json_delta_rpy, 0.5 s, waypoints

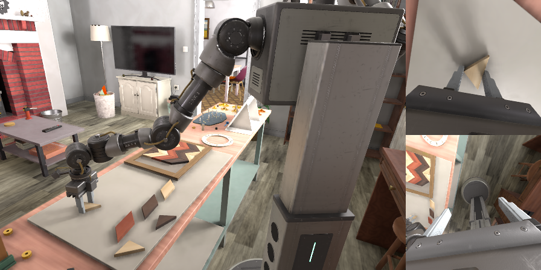R 315 -26 550, 0 0 -100, 0 -100 0, 110. L 53 761 30, 0 0 -100, 96 -28 0, 43. Base. Camera -699 415 621, 92 -9 -38, -9 -100 4

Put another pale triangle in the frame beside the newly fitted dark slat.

{"right": {"position": {"x": 0.1, "y": 0.1, "z": 0.0}}, "left": {"position": {"x": 15.4, "y": -18.6, "z": 32.7}, "rotation": {"roll": -0.2, "pitch": 0.0, "yaw": 1.6}, "grip": 0.34}, "base": {"forward": 0.1, "left": 0.0, "turn_left": 0.0}}
